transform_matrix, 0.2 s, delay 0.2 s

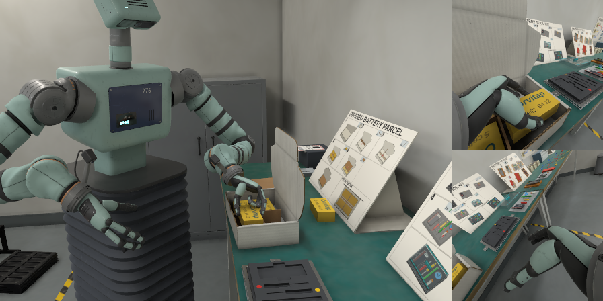R 410 -250 135, 27 84 -47, 81 -47 -36, 81, tips 13 -10 103, 18 89 104, 3 90 105. L 474 56 68, 42 -63 -66, -83 -55 0, 32, tips 12 -9 104, 12 -68 105, 6 -38 53. Base. Camera 1018 -649 463, -64 73 -25, 76 65 -4
right matrix: 0.526 0.806 0.271 0.410 0.283 -0.466 0.838 -0.250 0.802 -0.364 -0.473 0.135; gripper: 0.081; thumb: 0.013 -0.010 0.103; index: 0.018 0.089 0.104; middle: 0.003 0.090 0.105
left matrix: 0.361 -0.834 0.418 0.474 -0.552 -0.552 -0.625 0.056 0.752 -0.005 -0.660 0.068; gripper: 0.032; thumb: 0.012 -0.009 0.104; index: 0.012 -0.068 0.105; middle: 0.006 -0.038 0.053
base: 0.000 0.000 0.000

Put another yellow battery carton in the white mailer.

left matrix: 0.361 -0.834 0.418 0.474 -0.551 -0.552 -0.626 0.060 0.753 -0.005 -0.658 0.054; gripper: 0.016; thumb: 0.014 -0.023 0.103; index: 0.014 -0.054 0.104
